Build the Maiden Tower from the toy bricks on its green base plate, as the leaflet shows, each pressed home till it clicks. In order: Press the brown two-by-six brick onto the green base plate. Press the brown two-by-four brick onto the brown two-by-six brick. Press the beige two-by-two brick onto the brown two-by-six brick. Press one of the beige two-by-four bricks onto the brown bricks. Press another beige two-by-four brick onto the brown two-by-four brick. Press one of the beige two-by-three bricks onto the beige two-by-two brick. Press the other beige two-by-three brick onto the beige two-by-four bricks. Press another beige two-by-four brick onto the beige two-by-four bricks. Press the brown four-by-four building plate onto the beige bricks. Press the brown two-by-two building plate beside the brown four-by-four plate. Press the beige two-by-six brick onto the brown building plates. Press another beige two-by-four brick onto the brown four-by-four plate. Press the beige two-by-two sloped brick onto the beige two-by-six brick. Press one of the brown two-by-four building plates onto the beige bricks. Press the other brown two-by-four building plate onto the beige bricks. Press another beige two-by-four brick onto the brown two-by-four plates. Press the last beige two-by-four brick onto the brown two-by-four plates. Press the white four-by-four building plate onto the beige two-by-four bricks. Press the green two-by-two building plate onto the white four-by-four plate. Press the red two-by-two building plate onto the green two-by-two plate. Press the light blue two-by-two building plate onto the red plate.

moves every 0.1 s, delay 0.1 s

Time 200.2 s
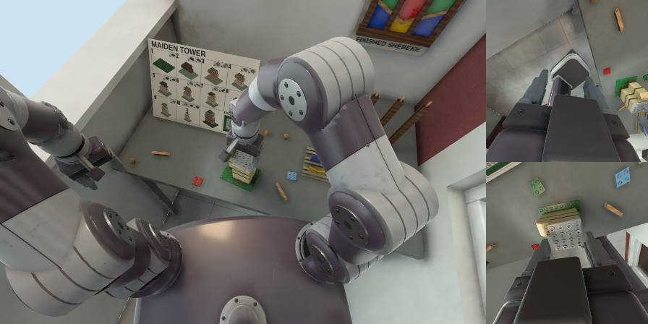C562 R501662336500600500590500457071e522550300 L407642310500600500578500562071e438535272

R500500499500500500465
hold
hold
R501499500
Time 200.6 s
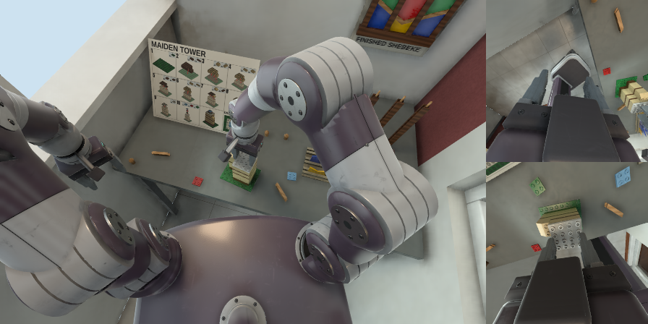C562 R501662336500600499590499457036e522550299 L407642310500600500578500562071e438535272

R501501500
R501505499
R501507499
R501507499
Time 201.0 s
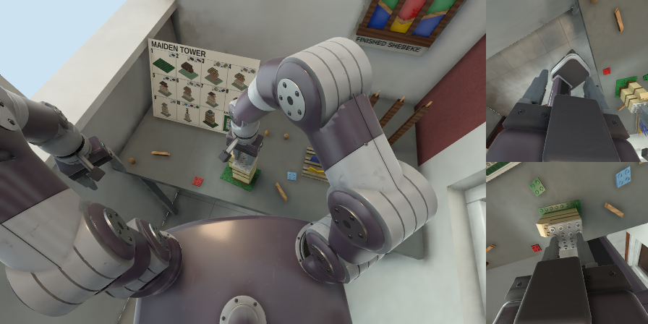C562 R501663336500600499590499457036e522550300 L407642310500600500578500562071e438535272

R501506499
R501508499498500499500
R501511499498500498500
R502513499500500497500
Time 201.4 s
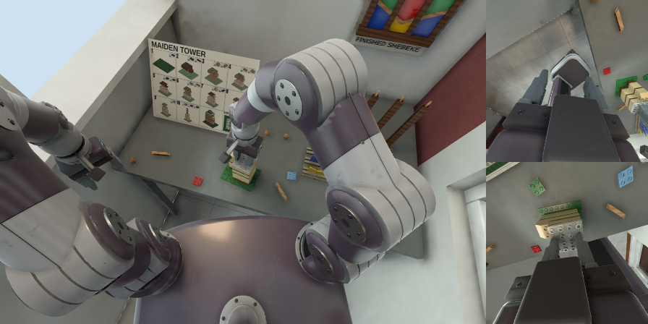C561 R500665337500600500590500457036e521551302 L407642311500600500578500562071e438535273

R502514499502500499500
R501514499502500502500
R501514500500500503500
R501514499497500504500
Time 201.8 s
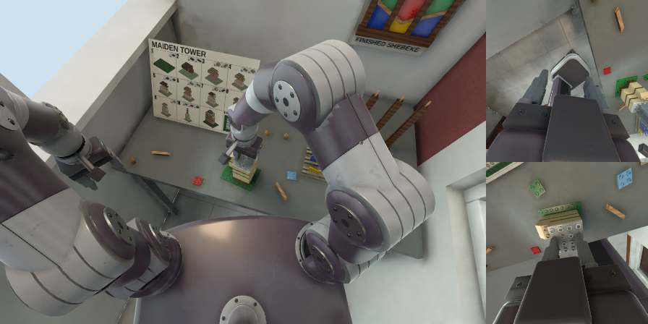C561 R501665337501600502590500457036e521551302 L407642311500600500578500562071e438535273

R501515499497500503500
R501517499499500500500
R501514499500500499500
R501509499
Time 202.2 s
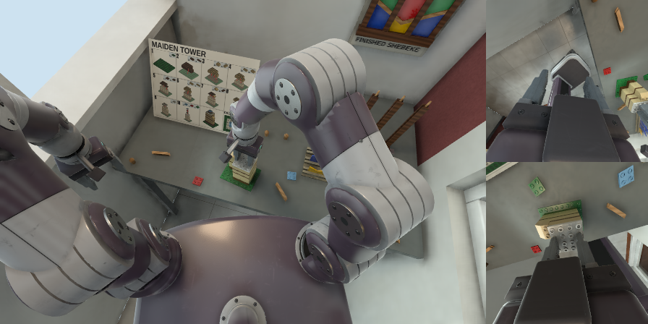C561 R501665337500600500590500457036e521551303 L407642311500600500578500562071e438535274

R501504499
R501499499
R501494499
R501489499
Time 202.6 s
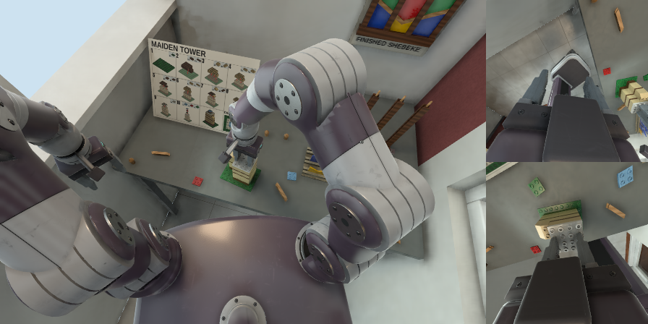C562 R501665336501600499590499457036e521551301 L407642310500600500578500562071e438535272

R501489498
hold
hold
hold
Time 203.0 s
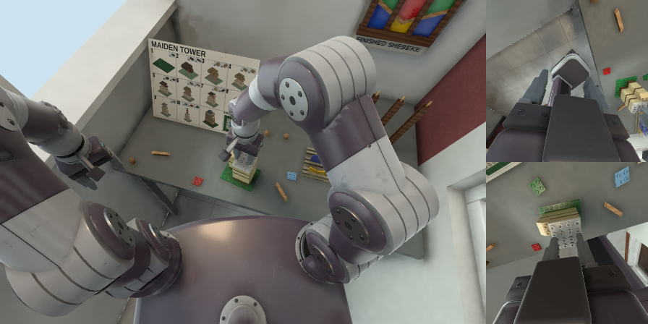C562 R501661336500600500590499457036e522549299 L407642310500600500578500562071e438535272

hold
hold
R501500500
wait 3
R499496511500506500507
R497492523500514500500
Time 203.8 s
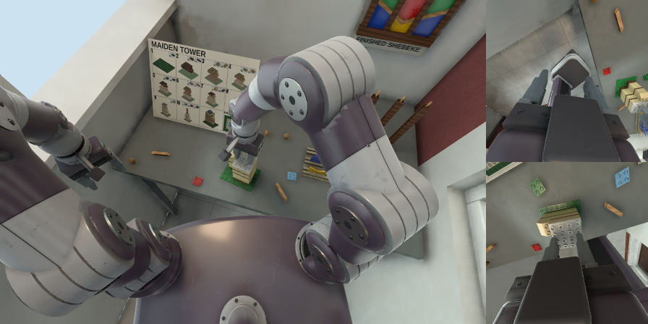C562 R501662336500600499590499457036e522549299 L407642310500600500578500562071e438535272

R496493535500526500500
R494497542501536500500
R495508542501542500500
R495519537501544501500
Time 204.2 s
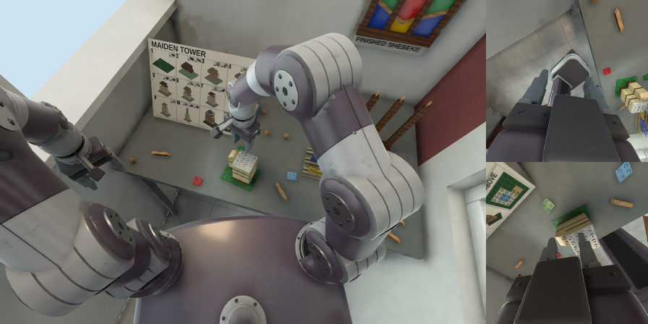C562 R499659350501600499570499428043e521553306 L407642310500600500578500562071e438535272

R497530529501546501500
R498538521501544500500
R499540514501537500500
R499538508501529501500
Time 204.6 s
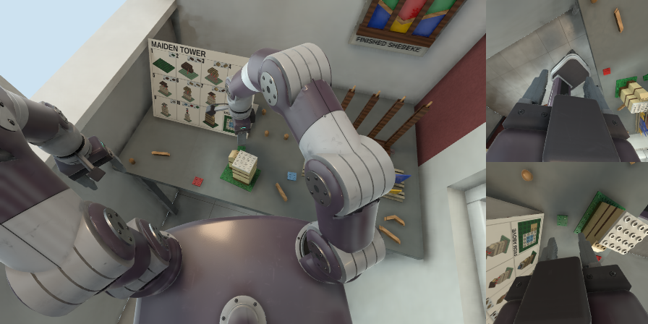C562 R497671362501600499512499401043e518565318 L407642310500600500578500562071e438535272

R500529503501519501500
R501520501501510500500
R501510499
R500503499
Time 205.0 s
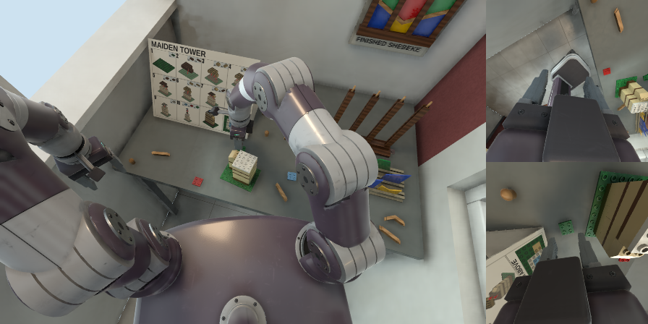C562 R497684365501600499482499402043e516574323 L407642310500600500578500562071e438535272

hold
hold
R503509499501494500500
R505518499501490500500
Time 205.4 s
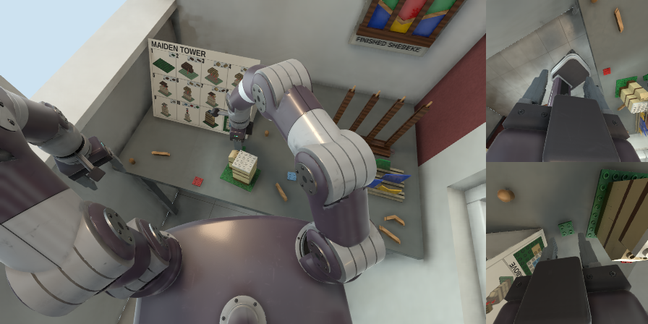C562 R497685365501600500481500402043e516575323 L407642310500600500578500562071e438535272

R505521499500493500500
R502518499500497501500
R501513499
R501508499
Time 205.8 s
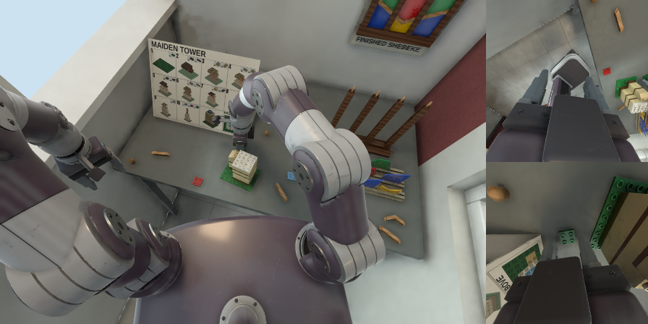C562 R498693365500600500491500400043e515580325 L407642310500600500578500562071e438535272

hold
hold
R501499499500500500460
R500500499500500500460
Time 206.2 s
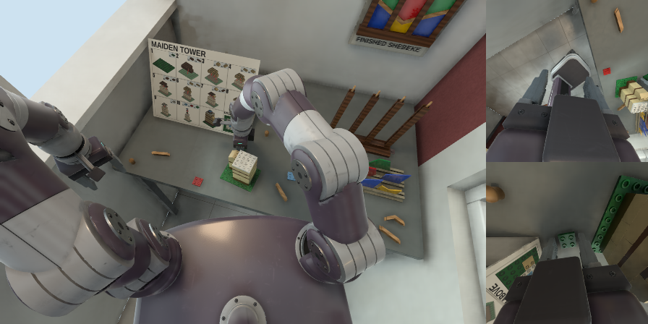C562 R498695365500600500491500400043e515582326 L407642310500600500578500562071e438535272

R500500499500500500469
hold
hold
hold
R501486499
